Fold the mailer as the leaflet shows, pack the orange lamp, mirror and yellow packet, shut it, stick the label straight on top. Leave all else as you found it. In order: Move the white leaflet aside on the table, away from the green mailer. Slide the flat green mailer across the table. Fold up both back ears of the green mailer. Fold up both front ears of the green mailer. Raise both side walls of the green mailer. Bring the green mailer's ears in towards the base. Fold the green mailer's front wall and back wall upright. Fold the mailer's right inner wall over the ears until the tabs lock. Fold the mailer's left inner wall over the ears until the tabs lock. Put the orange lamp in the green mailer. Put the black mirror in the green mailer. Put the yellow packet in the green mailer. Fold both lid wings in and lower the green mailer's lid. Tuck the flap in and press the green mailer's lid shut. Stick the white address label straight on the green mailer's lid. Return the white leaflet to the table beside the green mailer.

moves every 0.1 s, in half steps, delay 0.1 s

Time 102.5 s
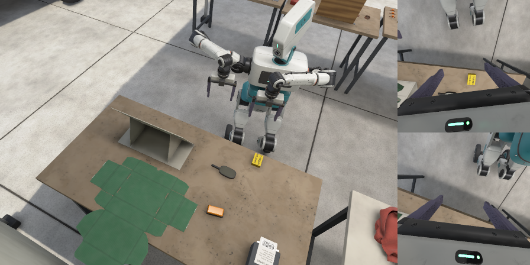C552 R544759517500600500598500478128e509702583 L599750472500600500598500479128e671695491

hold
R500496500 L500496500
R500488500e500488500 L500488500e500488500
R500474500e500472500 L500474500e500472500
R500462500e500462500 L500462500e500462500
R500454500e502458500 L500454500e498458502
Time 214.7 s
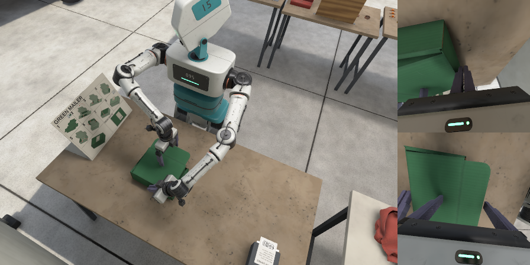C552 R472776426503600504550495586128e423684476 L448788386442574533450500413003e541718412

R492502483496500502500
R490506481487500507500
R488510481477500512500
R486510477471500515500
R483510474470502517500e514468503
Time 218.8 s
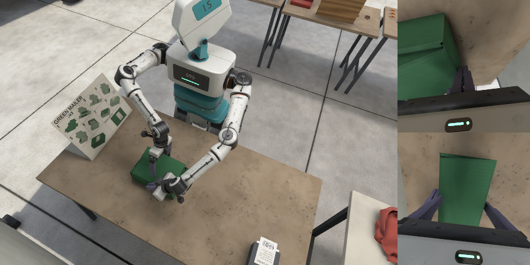C552 R463776412493599487547515587128e424683476 L448788386441574533451500413003e542718412

R542460574515500492500e489466515
R545468584513500493500e489466515
R547492588508500495500e491474513
R533522563
R513542527
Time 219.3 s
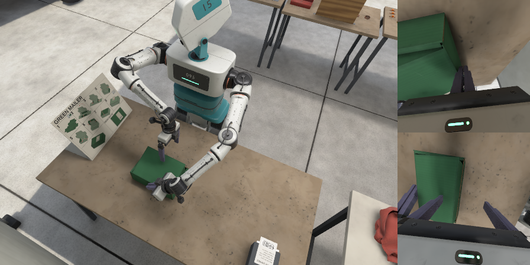C552 R474772432498600494548506588128e422676479 L448788387442574533451500413003e542718412

R505550508
R504548504502500500500
R502538504
R502528502
R500516502
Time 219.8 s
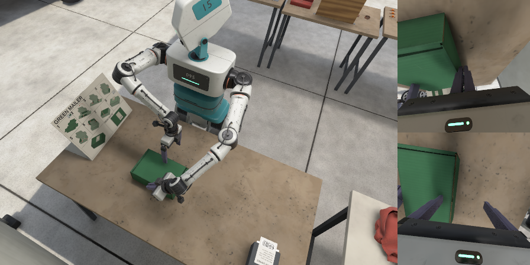C552 R475782433497600495548506588128e423682477 L448788387442574533450500413003e542718412

R500508502
hold
hold
R502470500498520498500e499474508 L525466471
R506444499493544495500e498454516 L551428449
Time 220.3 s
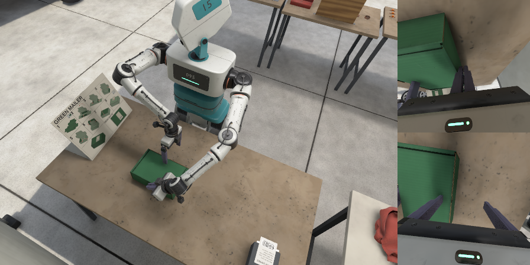C552 R475781433498600494553506585128e423681477 L450786385442574533450500413004e542717412

R510456497487564493500e498458516 L567404447498498500500
R512486497485574491500e507470507 L571410463494496499532
R510500497485574491500e514476503 L577434464482492498500
R508502497487570493500e518478500 L585460463472486499500
R508502499487570493500 L597476462466482497500
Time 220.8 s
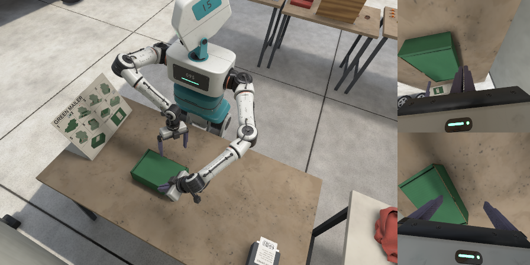C552 R478776433497599483591509540128e424673479 L467767374441578522455491411009e560705407

R508502497485576491500 L610486457455478496500e639456524
R508506497483580492476 L618494456449474497500e637460538
R508512497483582492500 L620492458449474497500e626472550
R503534494485570493500 L616492458451474497500e606482554
R497568486491546495500e523548471 L612492458451476497500e594502557
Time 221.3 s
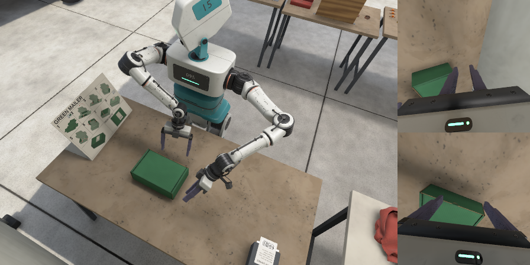C552 R480778432488596474595503469118e433668477 L499763361444578473475453415036e597695415

R490578481496526496500e501572472 L611490461453476497500
R488552477498512498500e492556483 L610488459453474495500
R487524473498506500500 L610488459453474495500
R488508465498508500500 L616490458453476497500
R490502459500514500500e497528494 L618498458455478496500
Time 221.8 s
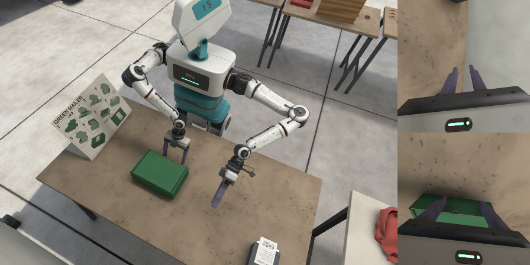C552 R477792424485595473587500450104e435682471 L533760350459555427492418443036e623701434

R489500449500520500500e497540492 L617514462462480498500
R484500439500526500500 L615528464468484497500
R482500438498528500500 L613538466474486497500
R480498440498526500500e513540491 L613542466476486498500
R479500450498522500500e509538493 L611542469474486499500
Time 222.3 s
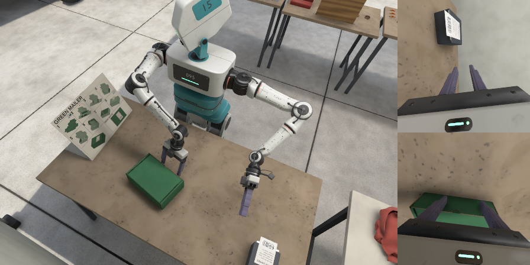C552 R473792411480595478574500433104e437690469 L561767341472533410497406466036e628703442

R482494464498518500500e512520495 L609542469474488499500
R507460493498512500500 L609542469476488498500
R526422519 L604538473478488498500
R514400521 L563520486486492499500
R487400507e480442516 L520506496
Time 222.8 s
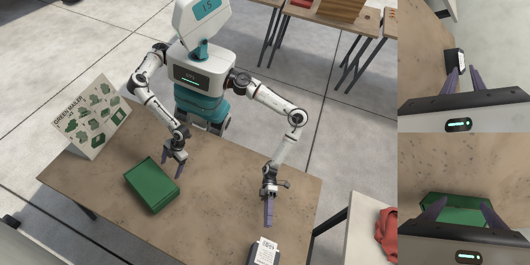C552 R474777408477595479566499425104e437687470 L591778333482512402498401488036e624709436

R447424489e466458520
R413452475502500500460e452478523
R396468466502500500460e452492521
R394474467500500500460e454498521
R394476467e460502518
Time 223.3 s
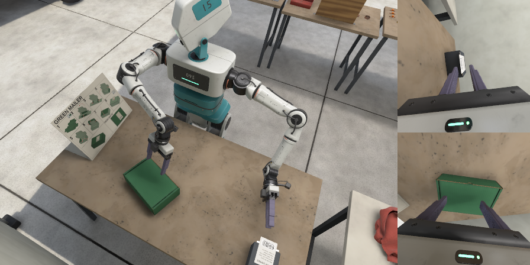C552 R451763401477595480566500425103e426681475 L591778333483512402498401488036e624709436

R394476465e467504515
R394476465500500502460
R402478468500500502467
R440486480
hold
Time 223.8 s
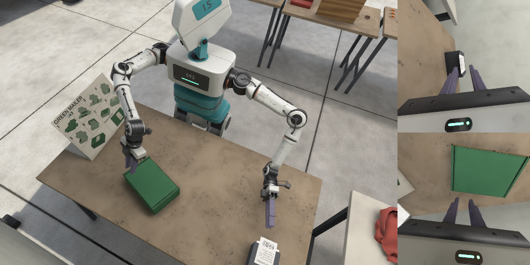C552 R426757393477595480566500425030e419683478 L591778333483512402498401488036e624708436

hold
R502500500
L499502494
L492510463500502500500
L487518433
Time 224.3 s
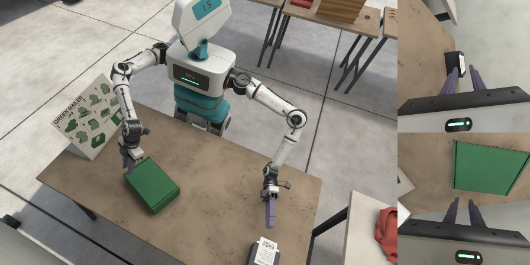C552 R426757393477595480566500425030e419683478 L590779329482512402498401488036e622710434

L487518433
R500500500 L491512453
L495506470
L498504480
L499502490
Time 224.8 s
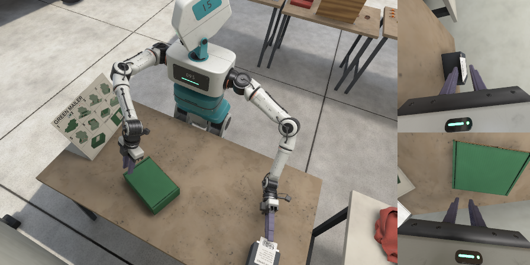C552 R426757393477595480566500425030e419683478 L588782317482512402498401488036e614715427

hold
hold
L500500500500500500464
L500500500
hold
hold
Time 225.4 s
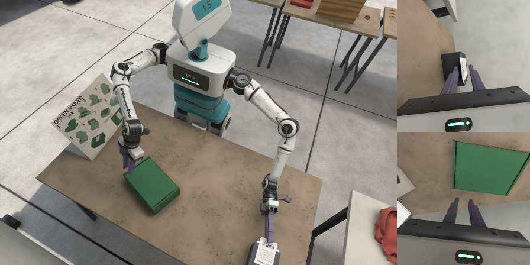C552 R426757393477595480566500425030e419683478 L588782317482512402498401488011e614715427

hold
hold
hold
hold
L500488500
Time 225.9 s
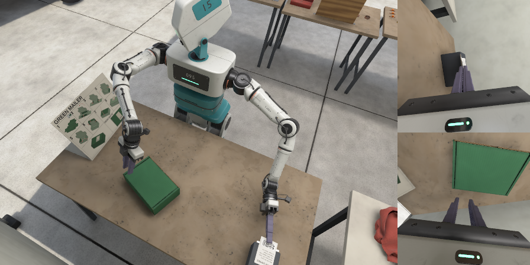C552 R426757393477595480566500425030e419683478 L588782317482512402496401489000e613715427

L500468500
L502428500
L498394502
L479390514500502502500
L455408529498506502500
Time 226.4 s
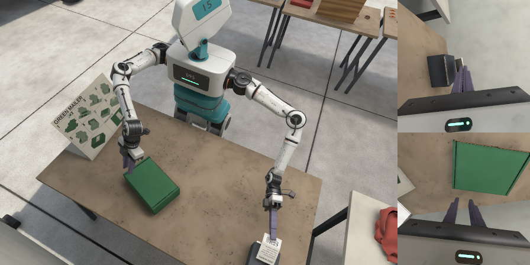C552 R426757393477595480566500425030e419683478 L586762318482512402498401488000e624706436

L426448546498508502500
L403484558496508500500
L394504565496510500500
L392508565496510502500
L394508565496510502500e479508472
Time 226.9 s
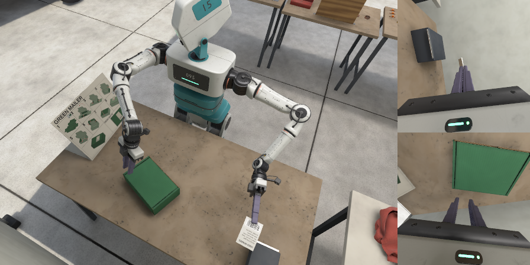C552 R426757393477595480566500425030e419683478 L564756332475510404498401490000e626705439

L394508567496510500500e470506463
L394506565496510500500
L394508565498510500500
L394510567498510502500
L392508567498510502500
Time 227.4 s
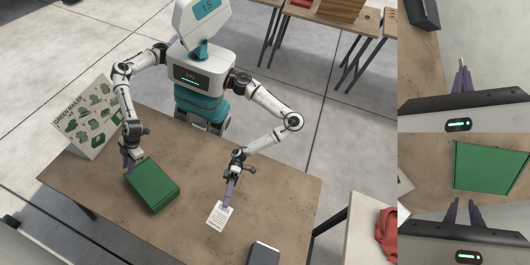C552 R426757393477595480566500425030e419683478 L535758350466507406498400493000e618708429

L392508567498510500500e433524451
L394508567496510500500
L394506565496510502500
L394508567498510502500e414538465
L394508567498510500500e408536469
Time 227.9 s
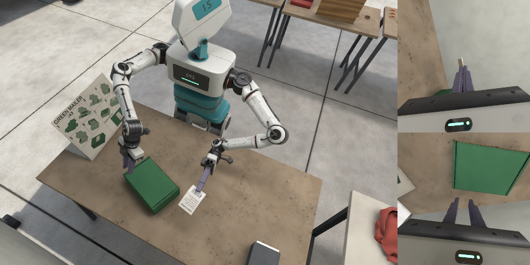C552 R426757393477595480566500425030e419683478 L503760371457504410499400496000e594718415

L394508567498510500500e403540478
L394508567498510502500e402540486
L394508567496510502500e399542496
L394508567496510500500e400540504
L394508567498510500500e401538512
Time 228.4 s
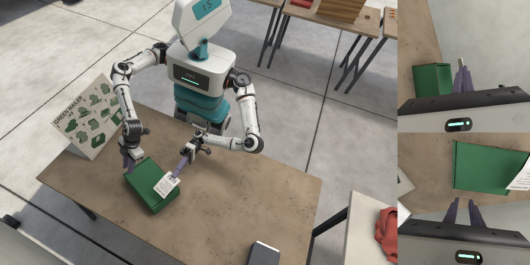C552 R426757393477595480566500425030e419683478 L474762390449501414500400499000e566730413

L394508567498510500500e403534518
L404506562498510500500e412528523
L442504540
L481500514
hold
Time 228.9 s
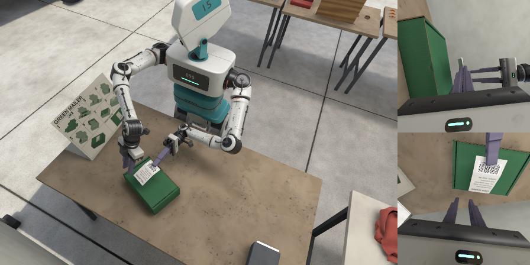C552 R426757393477595480566500425030e419683478 L455764402445500417500400500000e548736417

hold
hold
hold
R523534486500498500500 L498528496
R545566471500496498500 L495554494
R555576464 L495558494
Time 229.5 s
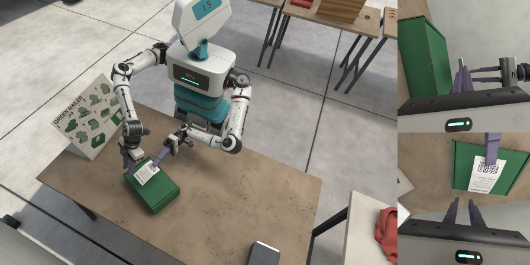C552 R429762392477595480567500426030e423688475 L454768402444500417500400500000e548739419

R547568467e555544468 L498544496e489516513
R530560483 L498532500
R514552497 L500520500
R504542502 L500510500
R502532502 L500502500500500500514
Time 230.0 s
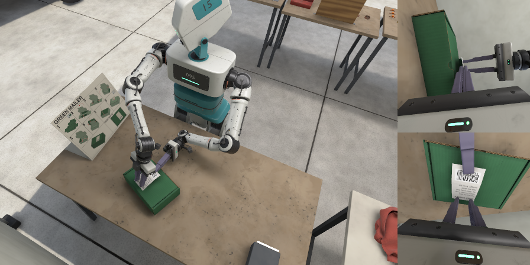C552 R438779386478595480567500426030e432698470 L454777401444500417500400500000e547742421

R500516502 L500498500
L500494500
R500508500500500500500 L500492500
L502492502
L511494509
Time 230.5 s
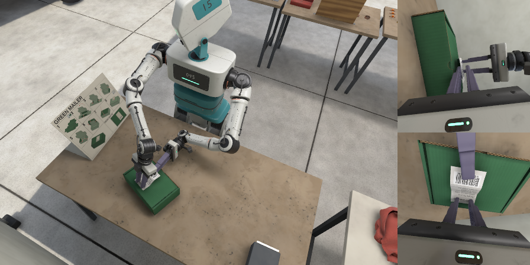C552 R438781386477595479567500426030e432698470 L454776401444500417500400500014e547741421

L522494520
L535494533
R500506502 L543490532
R509492511 L556482500e538484482
R520480520 L565476465e559464470
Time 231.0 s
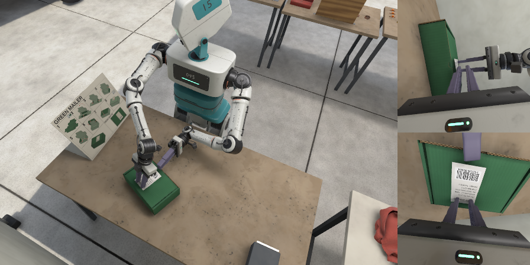C552 R438781387477595479567500426030e431697470 L463774408444500417500400500014e554741419

R531486527 L567470447e573454470
R533504533 L567470443e576452476
R523518524 L564472441e577452482
R509518509 L564476439500500500536e579452490
R502512502 L562476437e578450496
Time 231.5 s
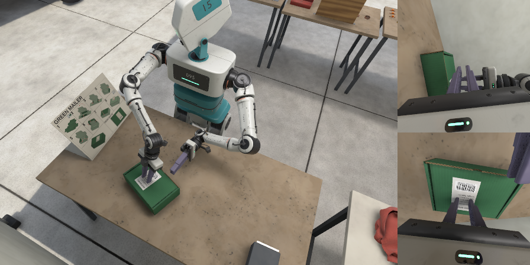C552 R445781393477595479568500426030e428694472 L479767394444500417500400500014e571730413

R504504502 L562476437e577450502
R511490509 L562476437e577454510
R522478518 L562476437e589470525
R529484527 L562474439e581472530
R533506533 L559476444
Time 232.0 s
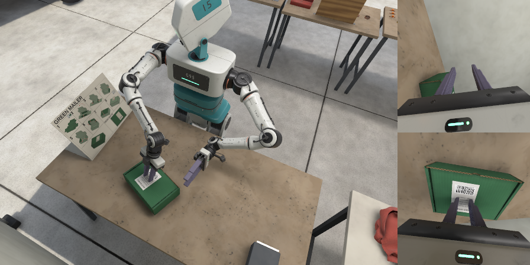C552 R448779395477595479567500426030e428692472 L496760377444500417500400500050e594718415

R522520522 L537486464
R511522509e506504497
R504514502e506502497 L500500498
R502500502e502496500
R504470504
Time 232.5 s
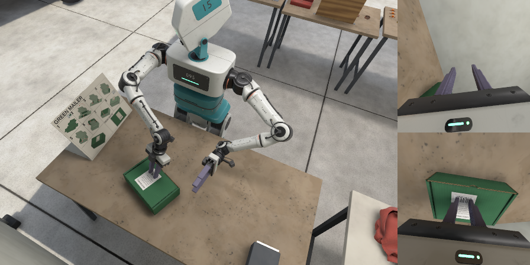C552 R453782400477595479567500426030e428691472 L504757369444500417500400500050e603713419

R505430508500500500530
R498404518
R491400529e475436529
R485414532e473442531
R483436530e475458529
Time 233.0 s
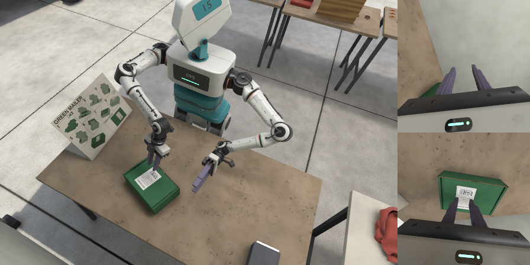C552 R452761405477595478568499426055e423677478 L504757369444500417500400500050e603713419

R490466519
hold
R500500500
hold
hold
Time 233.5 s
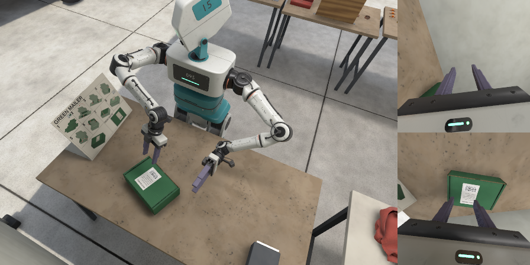C552 R450755408478595479567500426060e421674480 L504757369444500417500400500050e603713419

hold
R463484530498496498490
R424470562496492496500
R407462576493492495500e400474603
R409464576493492495500e411482610
R411464575495492494500e417494617
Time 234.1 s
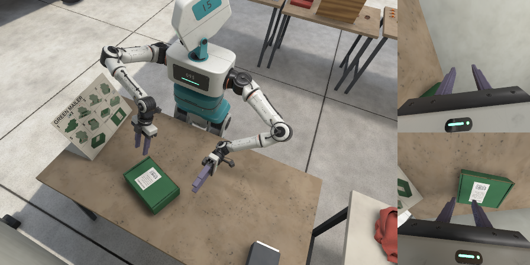C552 R435748421481595474571495430050e401670501 L504757369444500417500400500050e603713419

R411464575495492494500e428504620
R409464576495492494500e438514625
R409464576495492494500e450524626
R411464575496492496500e462530624
R411464575496492496500e474536619
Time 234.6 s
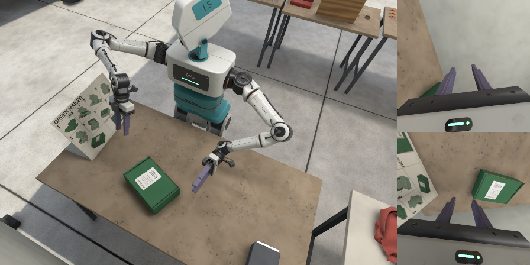C552 R413739439488594468576487436050e387673528 L504757369444500417500400500050e603713419

R411464573495492494500e485542612
R411464573495492494500e494544603
R411464573496492496500
R411464573496492496500
R411466575496492496500
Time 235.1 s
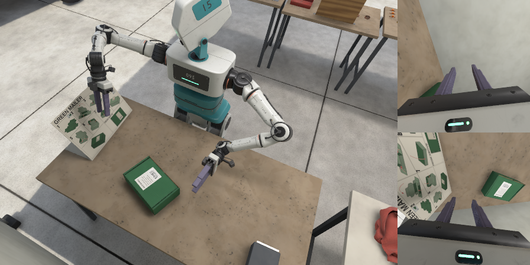C552 R387728462496592461580479444050e384687563 L504757369444500417500400500050e603713419

R411466575496492496500
R411466575493492495500
R411472575493492495500
R414494579493490495500
R420518581493488495500
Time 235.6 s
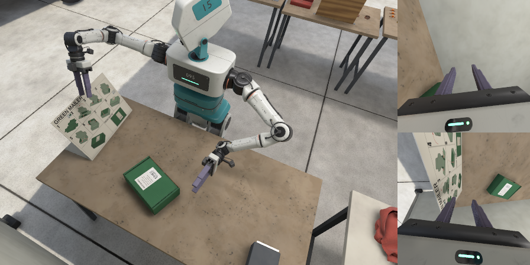C552 R363720483505589455583471453050e387696575 L504757369444500417500400500050e603713419

R426538582491488493500
R437546577491488493500
R463532548494492497500
R487512515
hold
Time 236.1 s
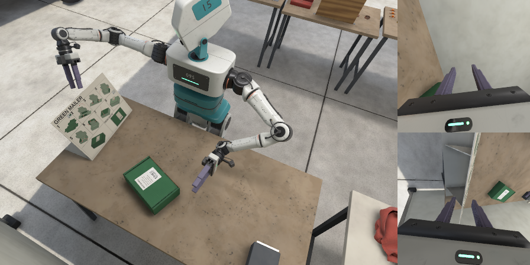C552 R347728501515584449585463464050e390701580 L504757369444500417500400500050e603713419

hold
hold
hold
R508522481499500494490
R516548464497500488500
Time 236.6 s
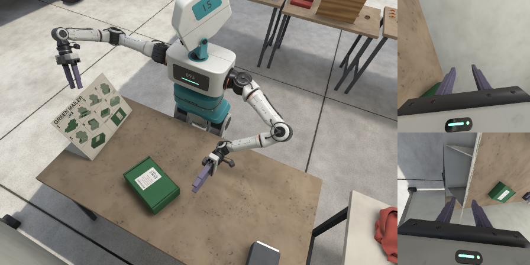C552 R348729500515585449585463463050e390701580 L504757369444500417500400500050e603713419

R520560458495500486500
R520558460495500486500
R517548466495500490500
R511536475
R505518485
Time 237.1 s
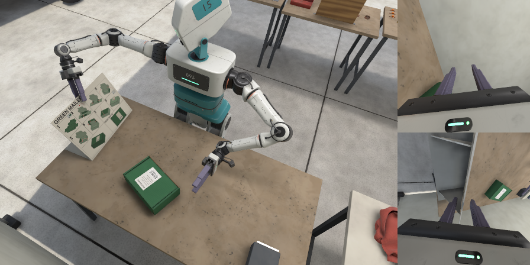C552 R353744489524581446581453465040e389701578 L504757369444500417500400500050e603713419

R502504496
hold
R500500502500502500460
hold
hold
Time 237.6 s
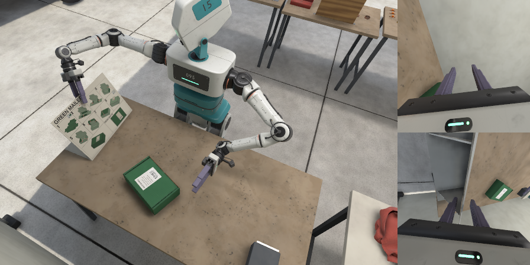C552 R353745489524581446581453465040e389701578 L504757369444500417500400500050e603713419

hold
hold
hold
hold
hold
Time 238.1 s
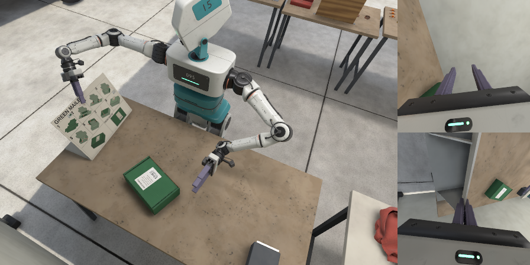C552 R353745489524580445580452465003e389701578 L504757369444500417500400500050e603713419

hold
hold
R500492500
R500476498
R508432495
R519394490498496500500
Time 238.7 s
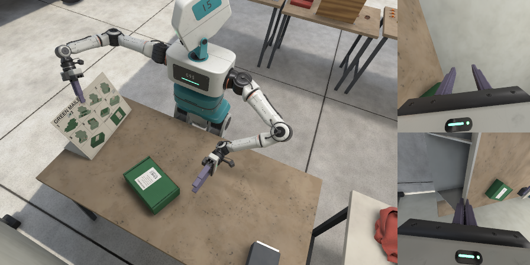C552 R353741489523581447581453464003e389700577 L504757369444500417500400500050e603713419

R540388482498488500500
R564406473498476498500
R591440465498462498500
R610470459498450500500
R618488458500444498500
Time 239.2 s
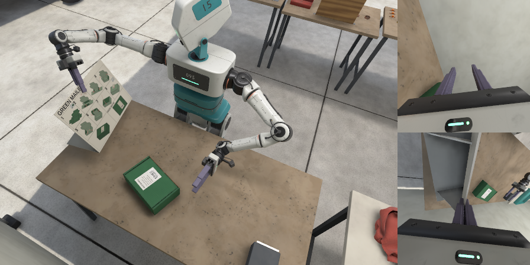C552 R367719483533581451586453479003e386695571 L504757369444500417500400500050e603713419

R618496458500444498500e489470453
R616500458500444498500e491468447
R616498458500444500500e491470435
R614500458500444498500e492472422
R615498460500444498500e497470416
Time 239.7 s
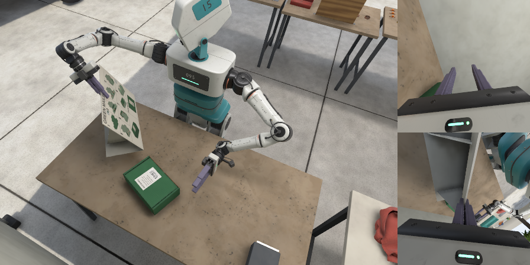C552 R399718471553581475584453527003e383687556 L504757369444500417500400500050e603713419

R613498460500446498500e505468407
R611500461500446500500
R611504461500446500500
R607512461500448498500
R593540466500456498500e528498401
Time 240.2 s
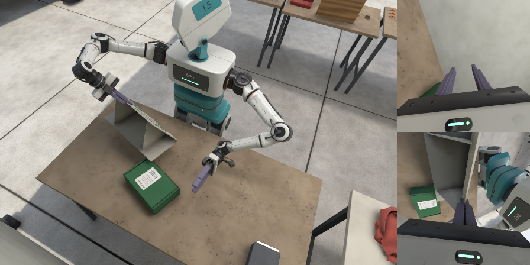C552 R433719459558581509555453569003e386680523 L504757369444500417500400500050e603713419

R576570472500466500500e524512423
R548596481500482500500e511530453
R525606489e500540478
R508578497e495534492
R500542502e498518496
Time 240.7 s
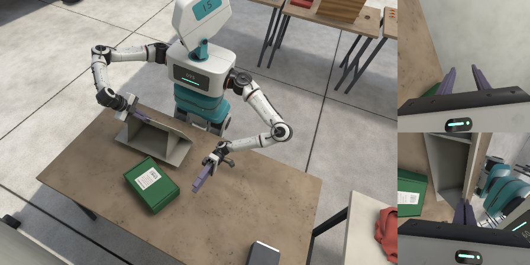C552 R448741453555581521539453579003e389687511 L504757369444500417500400500050e603713419

R498518500e500506498
R498510500502500500500e500506498
R498506500e500500500
hold
hold
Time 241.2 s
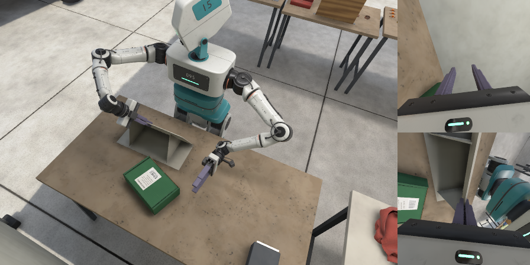C552 R448745453556580522539452578003e389687510 L504757369444500417500400500050e603713419

R500504502498500500527
hold
hold
hold
hold
hold
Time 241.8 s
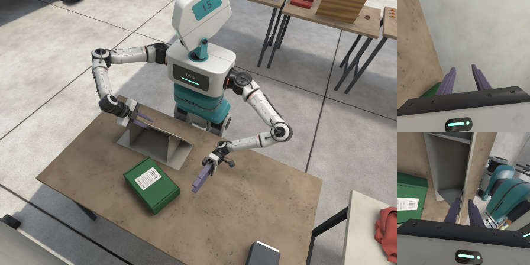C552 R448745453556580521539452579030e389688511 L504757369444500417500400500050e603713419

R496494498
R479470490496500502500
R458442482492500505500
R445426475487500507500
R450424483485500508520
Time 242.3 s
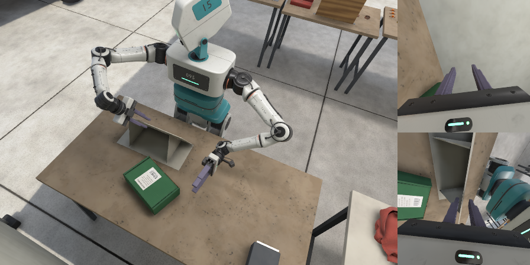C552 R442737451554582518540457581030e389684512 L504757369444500417500400500050e603713419

R491432527488500505500e492466541
R529448567e486472560
R530472557
hold
R502500500
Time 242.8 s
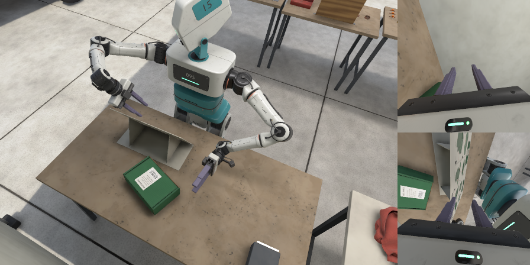C552 R442723459551585511542464584050e387678522 L505757369444500417500400500050e603713419

hold
hold
hold
hold
hold
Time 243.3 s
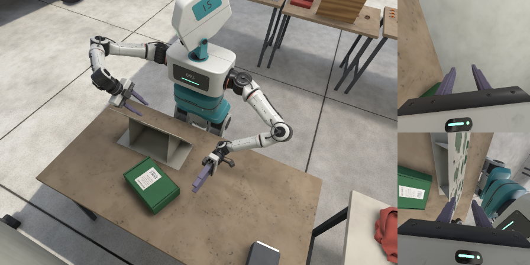C552 R442723459551585512541463583050e387678522 L504757369444500417500400500050e603713419

hold
hold
hold
hold
hold
